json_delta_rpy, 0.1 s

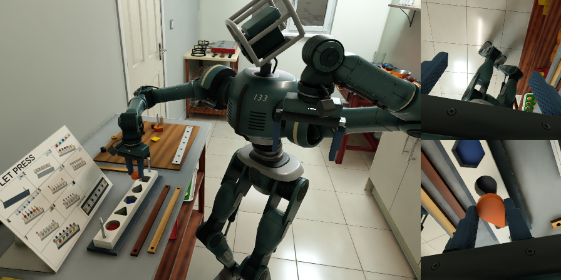R 449 -227 114, 0 1 -100, 41 -91 -1, 36. L 336 351 424, 0 0 -100, 50 -86 0, 110. Base. Camera 874 621 740, -61 -64 -47, -74 68 3

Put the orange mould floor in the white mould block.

{"right": {"position": {"x": 1.7, "y": 1.5, "z": -10.3}, "rotation": {"roll": -0.2, "pitch": 0.1, "yaw": -1.4}, "grip": 0.00}}
